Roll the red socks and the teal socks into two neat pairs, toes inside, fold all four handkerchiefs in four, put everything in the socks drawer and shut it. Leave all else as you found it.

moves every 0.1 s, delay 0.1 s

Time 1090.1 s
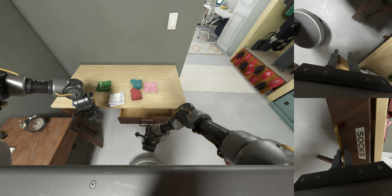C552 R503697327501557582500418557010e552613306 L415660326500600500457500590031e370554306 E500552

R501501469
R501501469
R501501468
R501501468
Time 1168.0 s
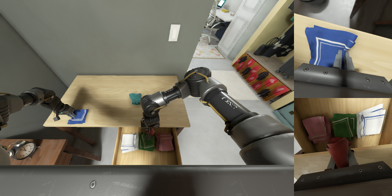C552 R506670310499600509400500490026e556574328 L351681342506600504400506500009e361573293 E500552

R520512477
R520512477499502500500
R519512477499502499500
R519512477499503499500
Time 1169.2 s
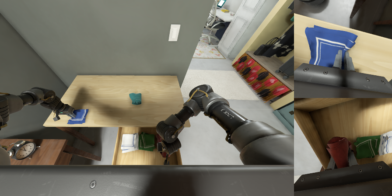C552 R529686280500600507400500500025e567596320 L351681342506600504400506500009e361573292 E500552

R506516481
R506516481
R506516482
R507516481
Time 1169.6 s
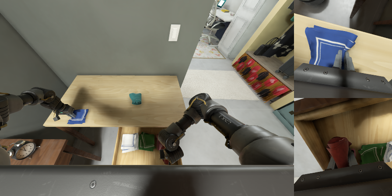C552 R532693272500600507400500500025e568605314 L351681342506600504400506500009e361573292 E500552

R506516483
R504515489
R503514496e515512489
R502514500e519512488
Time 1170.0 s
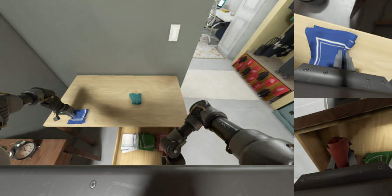C552 R534699267500600507400500499025e572611309 L351681342506600504400506500009e361573292 E500552

R502514499e519511488
R501514500e516510488
R502513500e515508489
R501508500e510505493
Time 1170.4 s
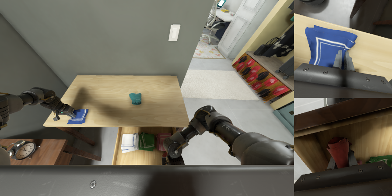C552 R535705266500600507400500499025e579615304 L351681342506600504400506500009e361573292 E500552

hold
hold
R500500500
hold
R501501500
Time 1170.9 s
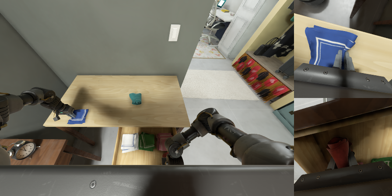C552 R535707266500600507400500499025e580616304 L351681342506600504400506500009e361573292 E500552

R502504501e507503495
R502506501e511505492
R502506500e511506491
R501504500e508504493
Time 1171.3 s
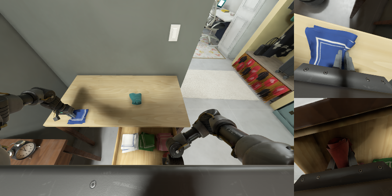C552 R536709266500600507400500500025e583617301 L351681342506600504400506500009e361573292 E500552

hold
R500501501
hold
hold
